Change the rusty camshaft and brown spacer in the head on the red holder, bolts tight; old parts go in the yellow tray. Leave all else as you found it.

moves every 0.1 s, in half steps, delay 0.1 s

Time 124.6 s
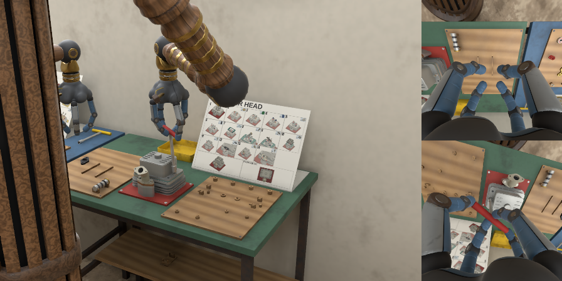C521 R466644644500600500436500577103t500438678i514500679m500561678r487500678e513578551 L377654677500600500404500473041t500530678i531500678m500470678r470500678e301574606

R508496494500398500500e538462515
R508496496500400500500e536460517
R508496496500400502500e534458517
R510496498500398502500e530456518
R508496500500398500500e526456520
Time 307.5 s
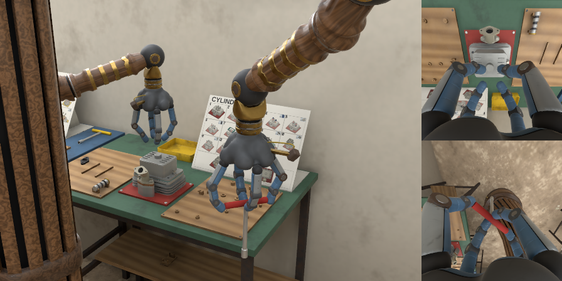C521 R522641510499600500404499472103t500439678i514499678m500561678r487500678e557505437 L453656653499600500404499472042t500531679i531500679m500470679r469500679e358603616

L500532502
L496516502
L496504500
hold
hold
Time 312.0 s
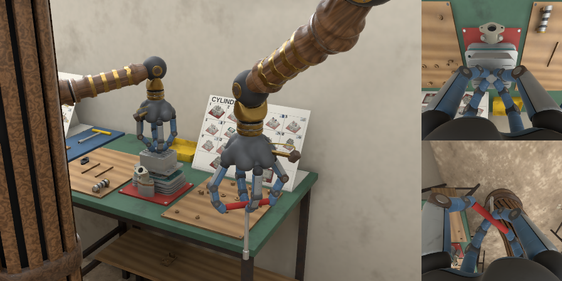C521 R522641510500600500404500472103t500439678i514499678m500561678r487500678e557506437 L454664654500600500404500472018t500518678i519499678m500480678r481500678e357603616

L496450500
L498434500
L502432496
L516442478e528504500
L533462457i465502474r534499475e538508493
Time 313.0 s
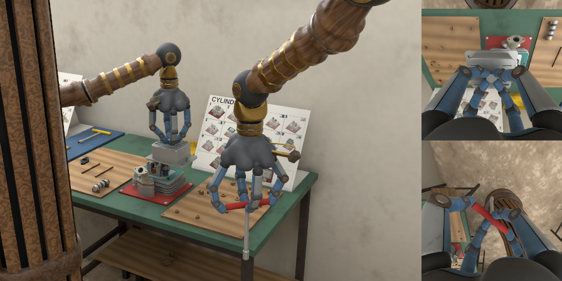C521 R522641510500600500404500472103t500439678i514499678m500561678r487500678e557506437 L471651634500600500404500472018t500518678i520499678m501480678r481500678e375608606

L567526419e571514407
L569524421
L569526419
L569526419
L569526421
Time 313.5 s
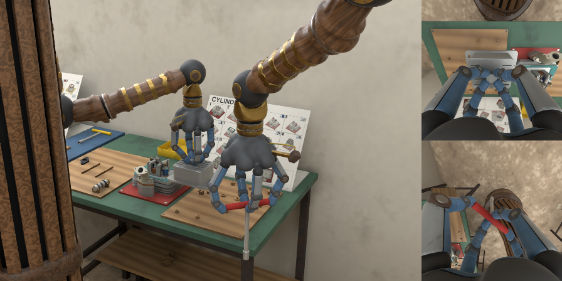C521 R522641510500600500404500472103t500439678i514499678m500561678r487500678e557506437 L490660612499600500404499472018t500518678i520499678m501480678r481500678e393610584

L567526419
L565526421e561484431
L559528429
L549532441
L529536464
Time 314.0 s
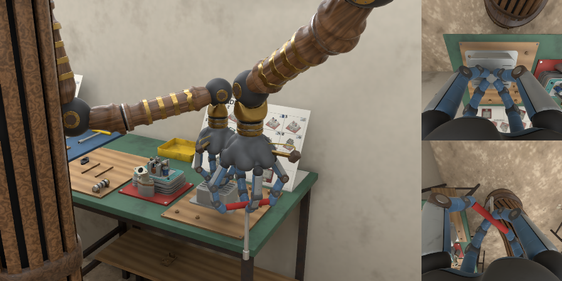C521 R522641510500600500404500472103t500439678i514499678m500561678r487500678e557506438 L508669590499600500404499472018t500518678i520499678m501480678r481500678e408606567

L514540482
L502540494
L496534500
L496524502
L496512500
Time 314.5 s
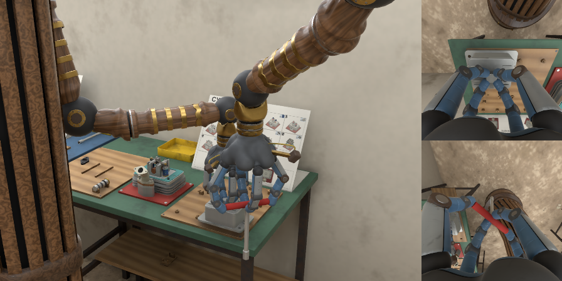C521 R522641510500600500404500472103t500439678i514499678m500561678r487500678e557506438 L512680586499600500404499472018t500518678i520499678m501480678r481500678e409605566

L498508500
L496508500
hold
hold
hold
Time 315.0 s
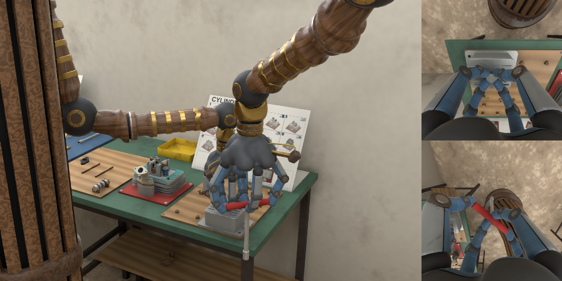C521 R522641510500600500404500472103t500439678i514499678m500561678r487500678e557506438 L512683586500600500404500472018t500518678i520499678m501480678r481500678e409606567

L498500502t500487492i481501488m500520488r518500489
Lt500501500i499500500m500501500r501500500
Li501500500m500499500r499500500
Lt500501500i501500500m500498500r499500500
Lt500501499i501500499m500498499r499500499
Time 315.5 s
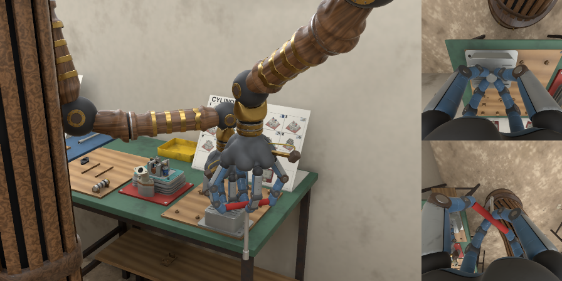C521 R522641510500600500404500472103t500439678i514499678m500561678r487500678e557506438 L512683586500600500404500472023t500521678i522500678m501478678r479500678e409605567

Lt500502499i502500499m500498499r498499499
Lt500509500i509500500m500491500r491499500
L496500500t500511501i511500501r489500501
Lt500511501i511500501m499494501r492500501
Lt500508501i508500501m499496501r495501501
L496492500t500506501m499499501
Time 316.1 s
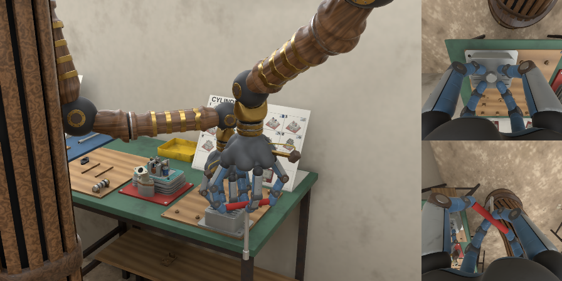C521 R522641510500600500404500472103t500439678i514499678m500561678r487500678e557506438 L512683587500600500404500472042t500532678i532500678m500470678r470500678e409606567

L496476500t500502501i500501500m500501500r501500500
L496466500t500492497i488500495m500511495r511500495e506496488
L498466500t500482493i476500490m500522489r523500489e508496488
L498476498t500479490i471500485m500527484r528500484e508496492
L496490500t500507503i509500504m500491504r491500504
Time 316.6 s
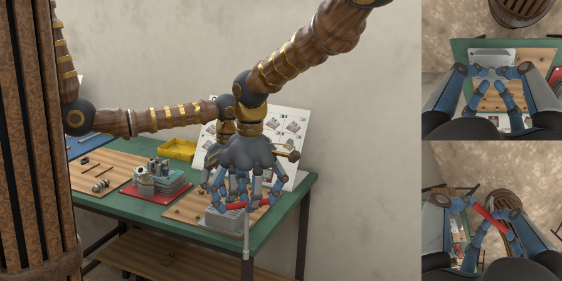C521 R522641510500600500404500472103t500439678i514499678m500561678r487500678e557506438 L512676587500600500404500472010t500518672i514500670m500488669r489500669e409605566

Lt500512507i517500509m500481510r481500510
hold
Lt500503502
Lt500505502i508500503m500493502r491500503
Lt500523506i536500508m500476506r467500508
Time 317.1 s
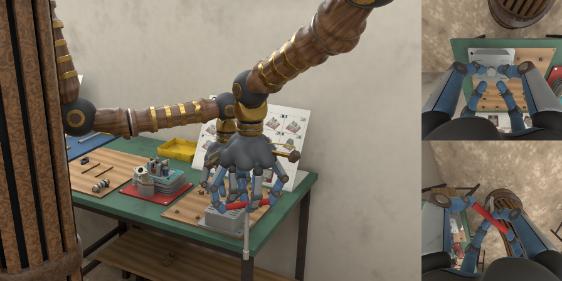C521 R522641510500600500404500472103t500439678i514499678m500561678r487500678e557506438 L512676586500600500404500472042t500531679i531500679m500469679r469500679e409605566

Lt500546506i565500505m500449506r422500501
Lt500561501i588500489m500434500r402499482
Ri465500473m503459485 Lt500554495i572500479m500443494r427499478
Lt500533493i545500480
Lt500515495i520500487r484500489
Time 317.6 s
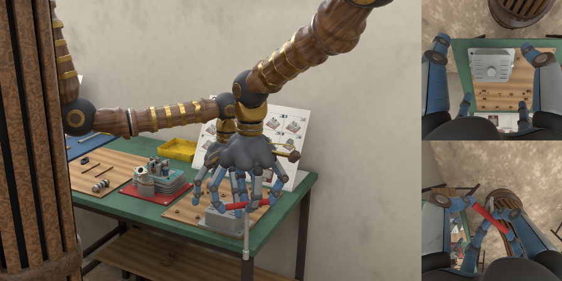C521 R522641510500600500404500472103t500439678i514499678m500561678r487500678e557506438 L512676586500600500404500472191t500605681i630500669m500395680r366500667e409605566

Li515500488r488500490
Li506500495
Li506500495
L492496506t500490500i507500493m500505500
L482492518500494500500t500486501m500511500
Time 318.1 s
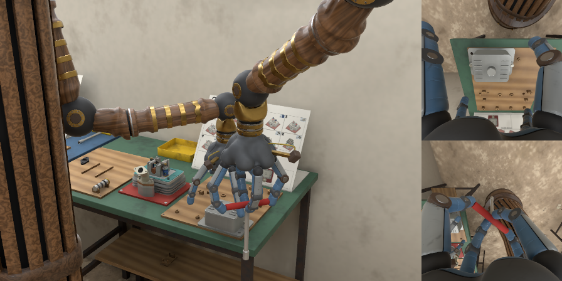C521 R522641510500600500404500472103t500439678i514499678m500561678r487500678e557506438 L511675587500600500404500472195t500608679i641500662m500392679r354500658e409605566

L468488532500488500500t500488500m500511500
L459486543500486500500t500493500m500511500
L453484553500482500500t500495500m500511500
L447482559500480500500t500496500m500511500
L443482563500478500500t500495500m500511500
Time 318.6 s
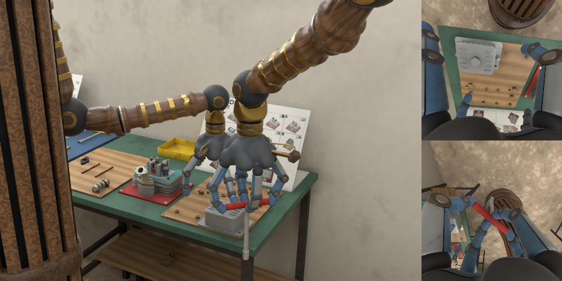C521 R522641510500600500404500472103t500439678i514499678m500561678r487500678e557506438 L501671600500600501409501458162t500592679i641500662m500411679r354500657e399609576

L441482565498478500500t500493500m500511500
L441482565498478500500t500492500m500511500
L439482567500478502500t500492500m500511500
L439480567500478502500t500493500m500511500
L441480567498476500500t500493500m500511500
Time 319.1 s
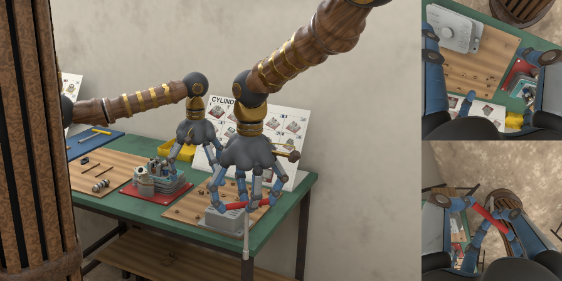C521 R522641510500600500404500472103t500439678i514499678m500561678r487500678e557506437 L486666618500600501421500439134t500581679i640500662m500427679r354500657e385610593

L441480565498476500500t500492500m500512500
L439480565500478500500t500492500m500512500
L439480567500478500500t500492500m500512500
L439482567500476502500t500489500m500513500e466494529
L443484565500478502500t500488500m500511500e468494526
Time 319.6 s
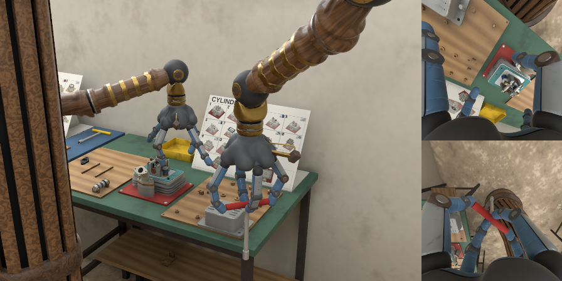C521 R522641510500600500404500472103t500439678i514499678m500561678r487500678e557506437 L470661637500600500437500423103t500568679i640500662m500445679r354500657e372609603

L447488561500480500500t500488500m500506500
L451496553500482500500t500487500m500504500
L461510543500484500500t500491500
L470522532500488500500t500493498i504500496m500512497r502500502
L478528520500492500500t500498500i506500495m500500499r500501500
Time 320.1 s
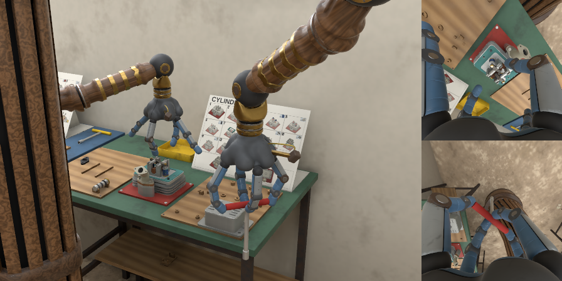C521 R522641510500600500404500472103t500439678i514499678m500561678r487500678e557506437 L459662650500600500450500413076t500551679i640500663m500454679r354500658e366607606

L486530512t500497500i503500498m500498500e490498508
L490528506i504500497r499500499
L496520502i503500497
L496510500
Li503500497
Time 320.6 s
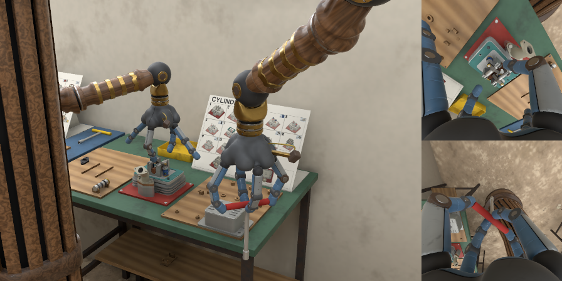C521 R522641510500600500404500472103t500439678i514499678m500561678r487500678e557506437 L457668652500600500451500413075t500548679i643500660m500453679r354500657e363607607

Li504500496
L498500500
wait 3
L496512500
L498524500500498500500
L498526500
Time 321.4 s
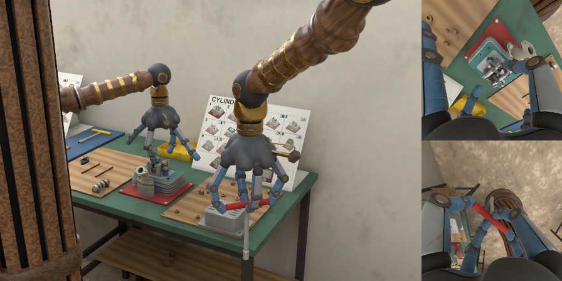C521 R522641510500600500404500472103t500439678i514499678m500561678r487500678e557506437 L457670652500600500451500413075t500548679i643500660m500453679r354500657e364607607

L498524500
L496520500
L496518500
L496510500
hold
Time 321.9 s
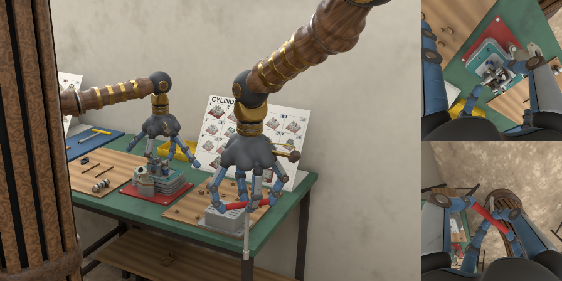C521 R522641510500600500404500472103t500439678i514499678m500561678r487500678e557506437 L457677652500600500452500412075t500548679i643500660m500453679r354500657e364607606

hold
Lt500497500i503500497m500502500
Lt500492500m500508500
Lt500494500m500505500
Lt500497499i502500498m500506499r503500503
